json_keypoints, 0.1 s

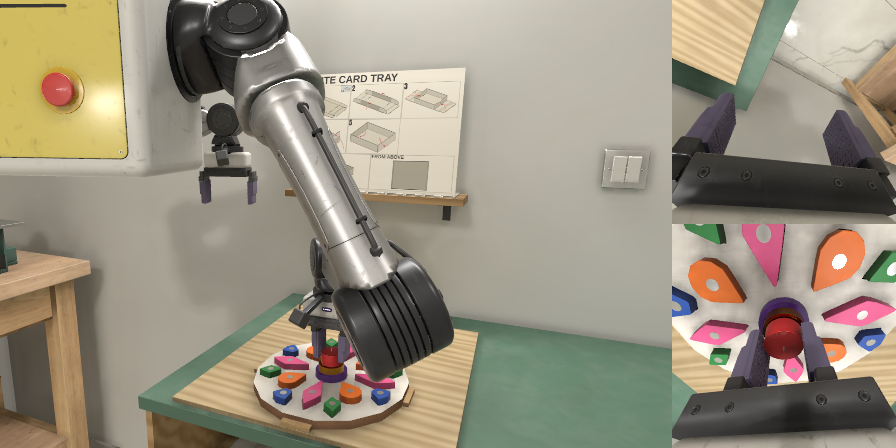R 201 -330 922, -1 0 -100, 30 95 0, 36. L 442 -76 1166, 0 0 -100, 0 100 0, 94. Base. Camera -552 -378 1290, 98 6 -18, 6 -100 1
{"right": {"points": [201.4, -330.5, 1042.2, 192.4, -357.1, 922.2, 209.2, -303.5, 922.2]}, "left": {"points": [442.3, -75.7, 1285.9, 442.2, -18.6, 1165.9, 442.3, -132.6, 1165.9]}, "base": [0.0, 0.0, 0.000]}

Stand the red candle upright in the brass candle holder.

{"right": {"points": [201.3, -330.5, 1038.2, 197.7, -340.0, 918.2, 203.8, -320.5, 918.2]}, "left": {"points": [442.3, -75.8, 1285.9, 442.2, -18.7, 1165.9, 442.3, -132.7, 1165.9]}}
